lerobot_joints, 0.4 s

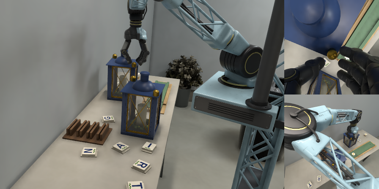R joints -55 55 -86 118 58 71 80, 602 -39 251, -2 -2 -100, -71 -71 3, 28, tips 0 -27 176, 30 25 178, 0 25 178, -30 24 178. Torso joints 580. Camera -131 1209 651, 44 -81 -38, -87 -50 7
{"j1.pos": -55.3, "j2.pos": 54.6, "j3.pos": -85.7, "j4.pos": 117.8, "j5.pos": 57.6, "j6.pos": 71.0, "j7.pos": 79.6, "grip.pos": 18, "thumb_x.pos": 0.0, "thumb_y.pos": -26.7, "thumb_z.pos": 175.7, "index_x.pos": 30.3, "index_y.pos": 24.7, "index_z.pos": 177.8, "middle_x.pos": 0.0, "middle_y.pos": 24.8, "middle_z.pos": 177.9, "ring_x.pos": -30.3, "ring_y.pos": 24.3, "ring_z.pos": 177.8, "t1.pos": 580.2}

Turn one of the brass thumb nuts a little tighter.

{"j1.pos": -56.9, "j2.pos": 52.5, "j3.pos": -89.8, "j4.pos": 115.6, "j5.pos": 53.7, "j6.pos": 74.6, "j7.pos": 81.5, "grip.pos": 24, "thumb_x.pos": 0.0, "thumb_y.pos": -30.3, "thumb_z.pos": 175.7, "index_x.pos": 30.3, "index_y.pos": 28.1, "index_z.pos": 177.8, "middle_x.pos": 0.0, "middle_y.pos": 28.3, "middle_z.pos": 177.9, "ring_x.pos": -30.3, "ring_y.pos": 28.4, "ring_z.pos": 177.8, "t1.pos": 579.2}
